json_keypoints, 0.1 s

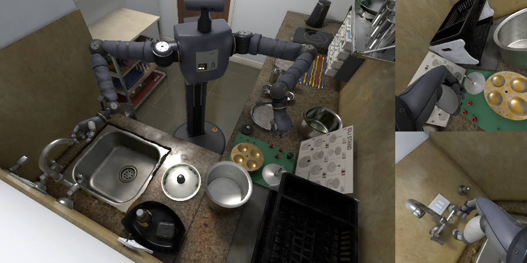R 402 -673 272, 98 -19 -8, -19 -98 0, 35, tips 15 22 124, 24 72 125, 6 72 125, -10 41 66, -21 39 60. L 585 208 244, 1 -1 -100, -100 -9 -1, 0, tips 21 -44 80, 17 -47 124, 6 -44 75, -10 -40 66, -22 -39 60. Base. Camera 1012 -303 1028, -56 16 -81, 26 96 1
{"right": {"points": [284.4, -650.6, 281.5, 407.1, -646.0, 272.3, 396.9, -699.9, 272.5], "thumb": [15.1, 21.8, 124.1], "index": [23.9, 71.6, 125.1], "middle": [6.5, 71.7, 125.4], "ring": [-9.6, 40.7, 66.2], "little": [-21.3, 38.6, 59.7]}, "left": {"points": [584.5, 209.1, 364.2, 575.2, 207.6, 244.2, 595.2, 209.3, 244.3], "thumb": [21.4, -44.0, 80.4], "index": [17.3, -47.1, 124.3], "middle": [6.0, -43.5, 74.5], "ring": [-10.1, -40.0, 66.3], "little": [-22.5, -38.9, 59.8]}, "base": [0.0, 0.0, 0.000]}

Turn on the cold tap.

{"right": {"points": [285.7, -649.1, 268.5, 407.6, -665.7, 261.6, 388.0, -717.4, 261.4], "thumb": [15.2, 21.3, 123.9], "index": [23.8, 71.6, 124.8], "middle": [6.3, 71.9, 125.9], "ring": [-9.7, 40.8, 66.3], "little": [-20.7, 38.4, 60.3]}, "left": {"points": [584.8, 209.3, 364.1, 575.4, 207.8, 244.1, 595.4, 209.5, 244.2], "thumb": [21.3, -44.0, 80.4], "index": [17.0, -47.9, 124.8], "middle": [5.8, -44.0, 74.0], "ring": [-10.1, -40.0, 66.2], "little": [-22.1, -38.9, 60.2]}, "base": [-0.1, 0.0, 0.000]}
